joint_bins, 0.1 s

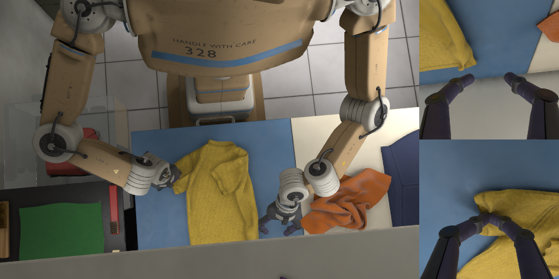R joints 65 30 -94 93 -64 -27 25, 380 -190 836, 15 10 -98, -53 85 0, 0, tips 0 -6 145, 0 4 145. L joints 48 14 -54 76 -45 -59 -2, 555 118 915, 58 -9 -81, 16 99 1, 44, tips 0 31 146, 0 -30 147. Torso joints 595. Base. Camera 395 -70 1972, -12 1 -99, 8 100 0

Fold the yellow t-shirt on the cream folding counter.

129 127 129 129 125 127 132 0 128 128 128 128 128 128 128 128 128 128 128 128 128 90 128 128 128 128 128 128 128 128 128 128
